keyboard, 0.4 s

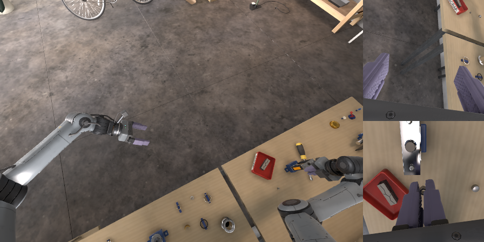R 654 796 71, 0 100 0, 59 0 -81, 9. L -183 711 236, 80 59 0, 28 -38 -88, 94. Base. Camera 972, 0 92 40, 100 0 0

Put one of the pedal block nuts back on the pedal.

R> d12 f12 w23 q35 x9
